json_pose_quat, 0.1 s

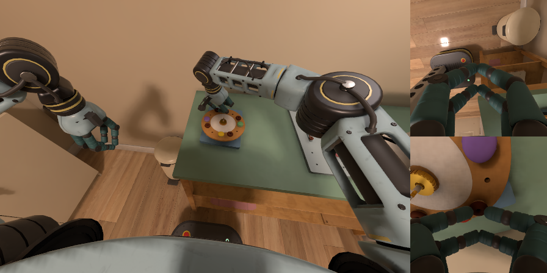R 596 -8 54, 32 -23 -92, 58 81 -1, 12, tips 19 -14 109, 19 14 108, -19 6 108, -19 -5 107. L 323 317 126, 0 -1 -100, 98 -17 1, 0, tips 18 5 130, 19 -8 130, -19 -8 130, -19 6 130. Base. Camera 127 10 455, 60 6 -80, 11 -99 0
{"right": {"position": [0.596, -0.008, 0.054], "rotation": [0.190, 0.299, 0.933, -0.065], "gripper": 0.012, "thumb": [0.019, -0.014, 0.109], "index": [0.019, 0.014, 0.108], "middle": [-0.019, 0.006, 0.108], "ring": [-0.019, -0.005, 0.107]}, "left": {"position": [0.323, 0.317, 0.126], "rotation": [0.005, 0.766, 0.643, -0.002], "gripper": 0.000, "thumb": [0.018, 0.005, 0.130], "index": [0.019, -0.008, 0.130], "middle": [-0.019, -0.008, 0.130], "ring": [-0.019, 0.006, 0.130]}, "base": [0.000, 0.000, 0.000]}

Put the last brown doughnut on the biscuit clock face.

{"right": {"position": [0.597, -0.008, 0.047], "gripper": 0.000, "thumb": [0.019, -0.006, 0.105], "index": [0.019, 0.003, 0.101], "middle": [-0.019, -0.003, 0.101], "ring": [-0.019, 0.003, 0.102]}, "left": {"thumb": [0.019, 0.004, 0.129], "index": [0.019, -0.005, 0.129], "middle": [-0.019, -0.004, 0.129], "ring": [-0.019, 0.002, 0.129]}, "base": [0.000, 0.000, -0.001]}
